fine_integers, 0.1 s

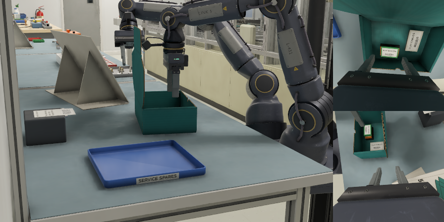R 550 -263 172, -1 56 -83, 100 1 0, 40. L 440 10 117, 1 0 -100, 1 -100 0, 79. Base. Camera 670 1343 397, -15 -96 -25, -99 15 0
54974,-26320,17216,-18707,-18880,-5762,4020,43970,988,11670,-31393,-119,-79,7869,0,0,0

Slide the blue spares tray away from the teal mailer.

54965,-26296,17229,-18715,-18888,-5754,4020,43952,4096,13190,-31371,-125,-40,7869,19,2,-3
